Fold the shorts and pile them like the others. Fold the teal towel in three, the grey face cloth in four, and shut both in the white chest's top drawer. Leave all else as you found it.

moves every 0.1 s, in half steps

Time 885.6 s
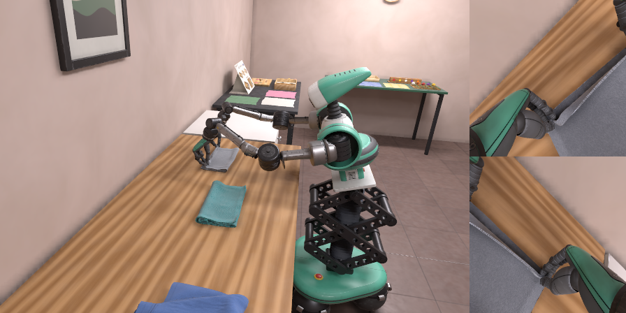C523 R484679712525597498404526507000t515539625i523551626m507551625r490543556l478541551e575646731 L471678651524597492592475469000t513462625i524448626m504449626r490457556l478458551e544646593

hold
hold
Rt502523491i498490496m498491495 L500500500500500498500i497510496
Rt501514494i499496498m499498497r500499502l500500501 Lt503484494i498504498m502504497r500501502l500500501
Rt500497498i500509500m499510500r500499504l500499503 Lt502501498i499491500m502491499r500502506l501502505
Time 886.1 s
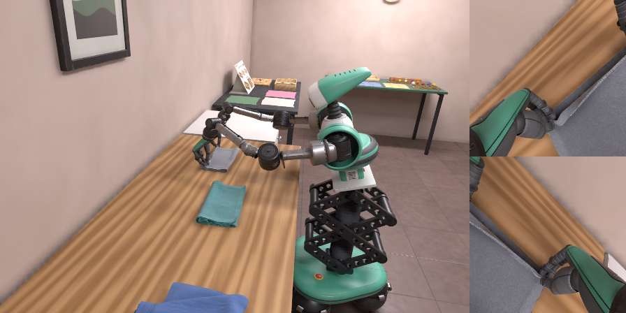C523 R484679712525597498404525507000t516540625i524552626m507551625r490543556l478541551e575646731 L471678651525597492591474469000t513462625i524448626m504448626r490457556l478458551e544645594

Rt500485500i500517500m500518501r500498508l500499505 Lt502513499i500484500m502483500r500501506
Rt500482500i500519500m500518501r500499505l500499504 Lt501516500i500481500m501482500r500502505l501502506
Ri500511500 Li500488499r500502504
Rt500495500m500503500r500500502l500500502 Lt500505500i500496499m500496500r500501503l500500502
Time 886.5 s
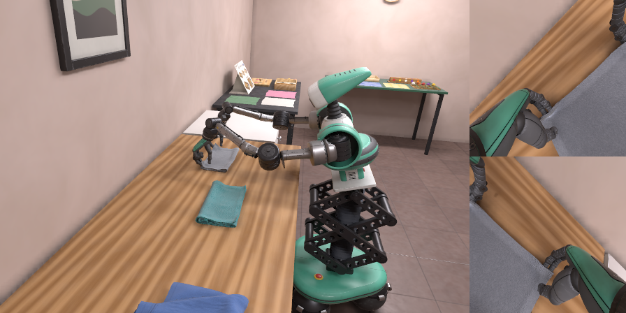C523 R484679712525597498404525507032t515524624i524571626m507570625r490541563l478540556e575646731 L471678651525597492591474469031t515476625i524429625m506429625r490460563l479461558e544645594

Li500501500l500500501
Rr500500502 Lm500501500r500499501l500500501
Rl501500501 Lr500499501
Rr500499501
hold
Rl500499501
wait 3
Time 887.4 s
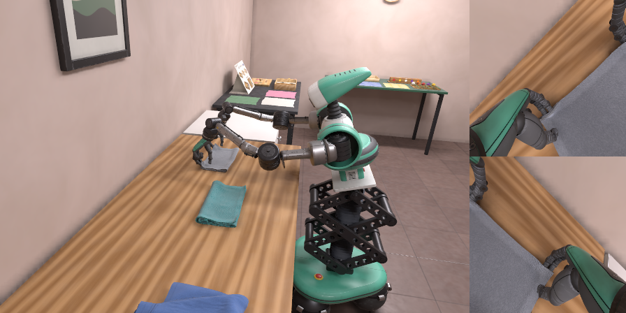C523 R484679712525597498404525507033t515523624i524571626m506570625r490540566l478539559e575646731 L471678651525597492592474469032t515477624i524430625m506429625r490460566l478461560e544645594

R498494502500500502500 L498494498501500504500
R495488505501500506500 L495488497501500506500
R493484506500502508500 L491484496502500508500
R493484506500500508500 L491484496504500509500
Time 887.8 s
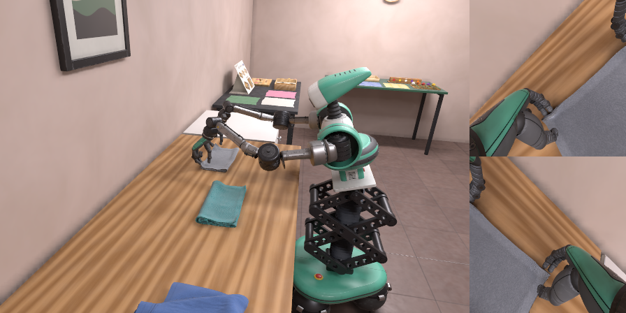C523 R483678713522597498403522508033t515523624i524571626m506570625r490540566l478539559e576646732 L470676651522597492592477469032t515477624i524430625m506429625r490460566l478461560e544645593

R493484508500500510500e505494513 L489484496504500509500
R491484508502500510500e505494513 L491484496502500510500
R493484508502500508500 L491484498502500510500e499494486
R495486505500500508500 L493488497502500508500
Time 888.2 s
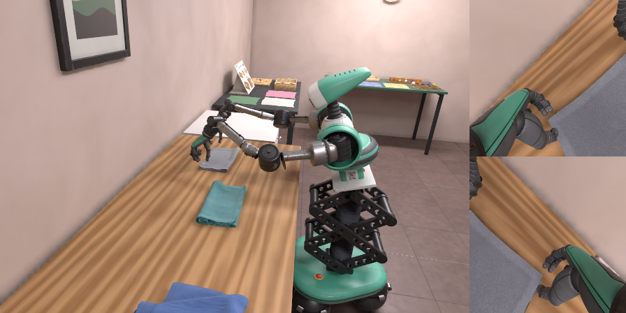C523 R481674714516599499402516508033t515523624i524571626m506570625r490540566l478539559e576645734 L468673650514599495594485469032t515477624i524430625m506429625r490460566l478461560e544645590

L493490497
hold
hold
hold
R500498500
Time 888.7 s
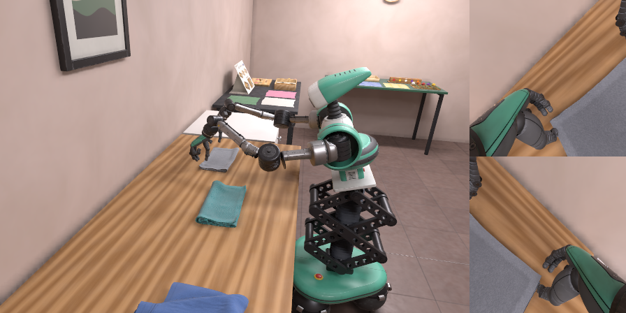C523 R481674715514599499401514508033t515523624i524571626m506570625r490540566l478539559e577645735 L467673650513599495594486469032t515477624i524430625m506429625r490460566l478461560e544645590

B505500500
B512499499
B520498499
B522497499
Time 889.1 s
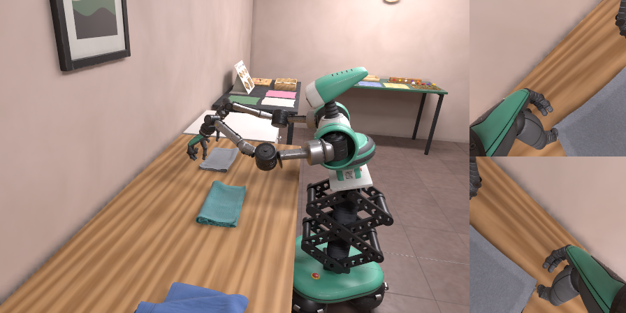C523 R476673716514599499401514508033t515523624i524571626m506570625r490540566l478539559e573645736 L462672652513599495594486469032t515477624i524430625m506429625r490460566l478461560e540645591

B521498499
B514499499
hold
hold
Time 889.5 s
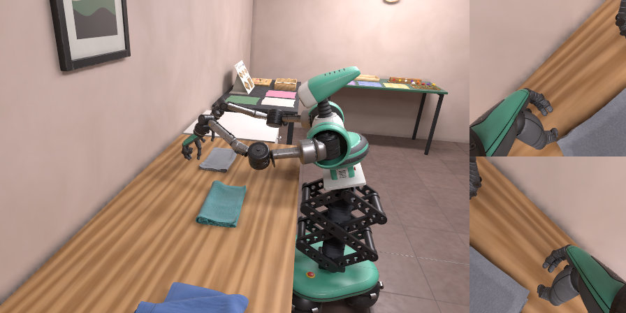C523 R471674718514599498401514508033t515523624i524571626m506570625r490540566l478539559e567645738 L457673654514599495594485468032t515477624i524430625m506429625r490460566l478461560e534645593

hold
hold
hold
hold
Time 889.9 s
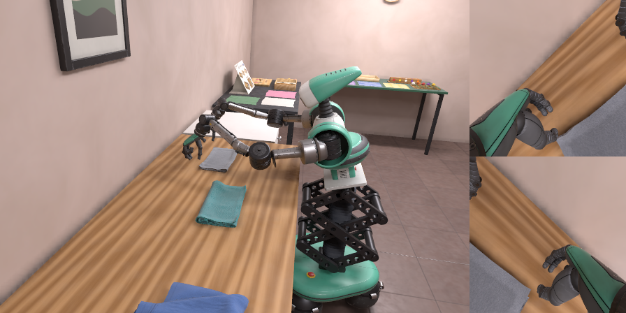C523 R471674718514599498401514508033t515523624i524571626m506570625r490540566l478539559e568645738 L458673654513599495594486468032t515477624i524430625m506429625r490460566l478461560e534645593

hold
hold
R508494498500490502500t500498500i500501500m500502500 L514494497500508502500t500502500i500498500m500498500
R512492497501482506500 L524488497498518502500
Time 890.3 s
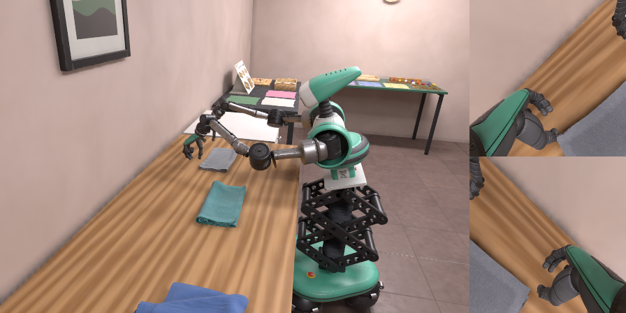C523 R472673718514599499401514506033t515523624i524571626m507571625r490540566l478539559e568645738 L458672654513599495593486467033t515477624i524429625m506429625r490460566l478461560e534645592

R516488497502476508500i500501500 L532484495499524504500
R516488497502474508500 L532482497499524504500
R516488499502474508500 L532484497498524502500
R516490499502474508500 L530484497498526502500
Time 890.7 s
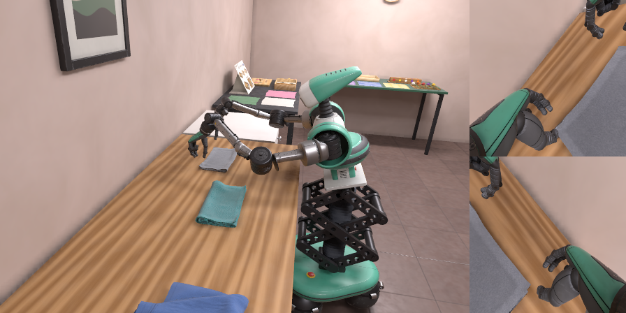C523 R475671718507600503401508487036t515521624i524572626m507572625r490540566l478539559e571647743 L465669653508599491586488450036t515479624i524428625m506427625r490460566l478461560e535647586

R516488499502472508500 L532484497499526504500
R516490497502470508500 L534486499499528504500
R514490497502470508500 L533486499498528502500
R514492497500470508500 L531486501500528502500
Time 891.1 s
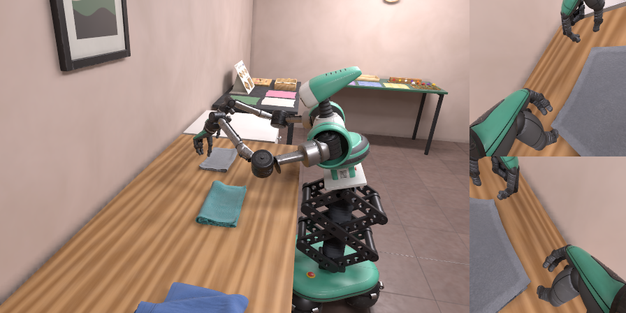C523 R477669717501600505406503467036t515521624i524572626m507572625r490540566l478539559e574649746 L472666652503599489575490435036t515479624i524428625m506427625r490460566l478461560e536648581

R512494499499470506500 L531488503499530504500
R514494499499468506500 L532490505499532504500
R512494499499468506500 L531490512499532504500
R512496499499468506500 L532488517498532502500
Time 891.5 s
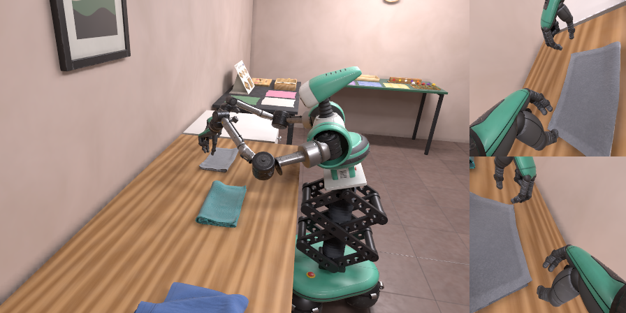C523 R479668717495600504415498447036t515521624i524572626m507572625r490540566l478539559e577650748 L478664654497599488559492420036t515479624i524428625m506427625r490460566l478461560e537650578

R510498498499466506500 L535488529498534502500
R510496498499466506500 L535488537498534502500
R510496498499464504500 L536490541499534504500
R510496500499464504500 L537492545497534505500
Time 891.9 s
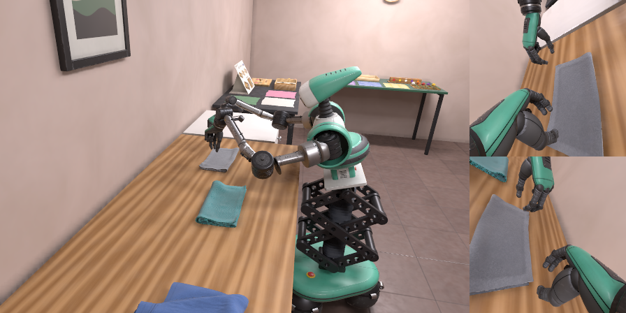C523 R481668716491600502429495430036t515521624i524572626m507572625r490540566l478539559e577651748 L484662660493599488542492409036t515479624i524428625m506427625r490460566l478461560e537649581

R508496500497464505500 L535494548497534505500
R508498500497466507500 L533494550499534504500e493492526
R508498498499468506500 L533496548498532502500
R508500498499472504500 L535498546498530502500
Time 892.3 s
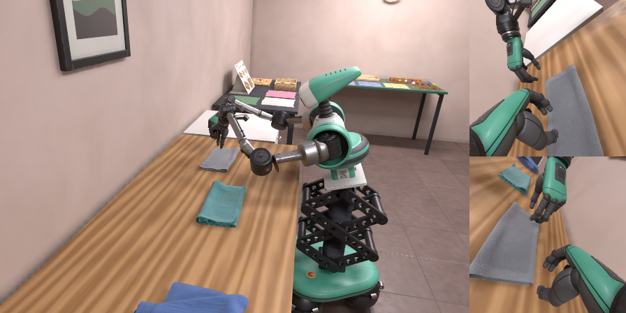C523 R483668716487599498450492414036t515521624i524572626m507572625r490540566l478539559e576651747 L491661671486598489517491402036t515479624i524428625m506427625r490460566l478461560e535648586

R505500497498478502500 L535500546498524502500
R506502499498484502500 L535502548498520502500
R506502499498488502500 L535504550498516502500
R507504496498488502500 L536504552498516502500
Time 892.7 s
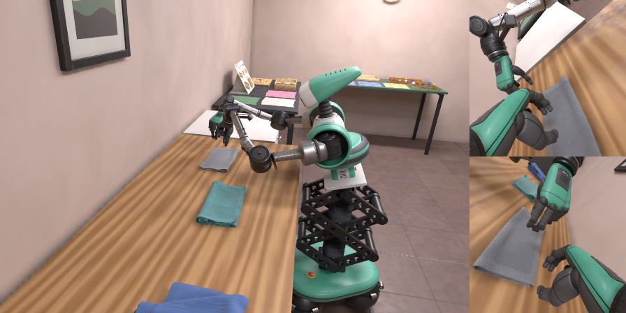C523 R484668716485599495460490409036t515521624i524572626m507572625r490540566l478539559e575650746 L498662681483598489503490401036t515479624i524428625m506427625r490460566l478461560e535648593

R507506494498488502500e500498502 L536504552500516502500
R505508495498488502500 L533506550500516502500
R503506497498488502500 L531508548498516502500
R505510495498488502500 L529510549498514502500
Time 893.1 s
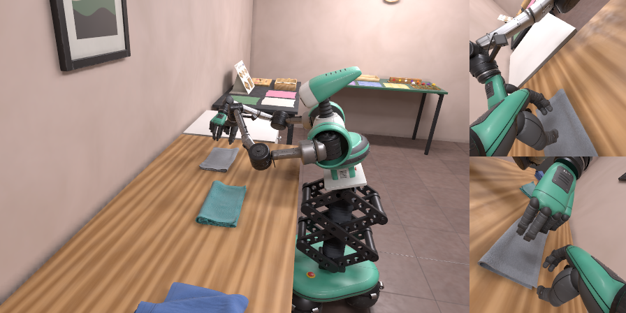C523 R484670715484598493468488406036t515521624i524572626m507572625r490540566l478539559e575650746 L504663691480598491492489401036t515479624i524428625m506427625r490460566l478461560e535648600

R503510495498488502500 L526510545498514502500
R503510495498488500500 L524512542498514502500
R501508496498490500500 L519512539500514502500
R501510496498490502500 L514512536500514502500
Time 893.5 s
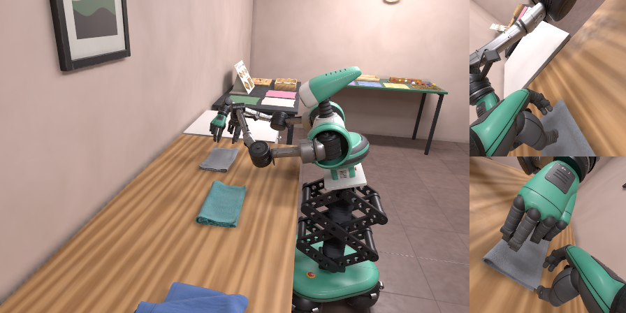C523 R485672713484598490476487404036t515521624i524572626m507572625r490540566l478539559e574651745 L509666700478597492483488402036t515479624i524428625m506427625r490460566l478461560e536648607

R502512498498492502500 L511516532500510502500
R502514498 L508520529500506502500
R500518498500498500500 L506528525
R500522498 L503532524
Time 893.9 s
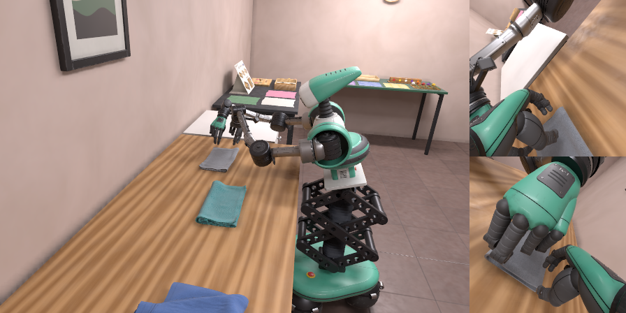C523 R485675713484598489479486403036t515521624i524572626m507572625r490540566l478539559e574652744 L510671705477597493479488403036t515479624i524428625m506427625r490460566l478461560e537649612

R500526498 L500538520500500500500
R500524498 L500538518
R500516498 L501524512
hold
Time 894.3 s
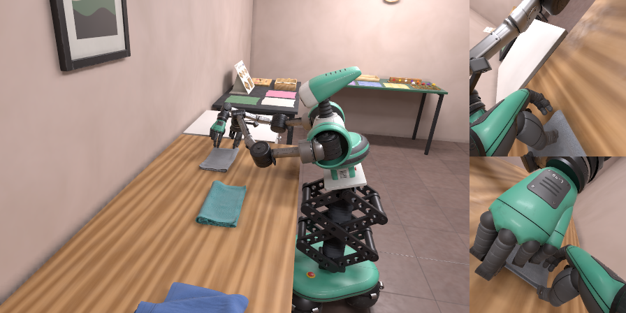C523 R485679713484598489479486403036t515521624i524572626m507572625r490540566l478539559e575654744 L510677709477597493479488403036t515479624i524428625m506427625r490460566l478461560e539651614

R502500500
hold
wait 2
R503502505 L501504504
R504506509 L502508508
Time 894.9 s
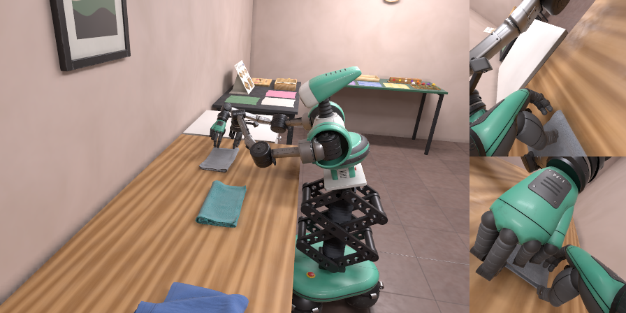C523 R485680713484598489479486403036t515521624i524572626m507572625r490540566l478539559e575654744 L510677709477597493479488403036t515479624i524428625m506427625r490460566l478461560e539651614

R504508509 L504512507
R503510505 L503514505
R502510502 L502514502
R500508500 L500514500
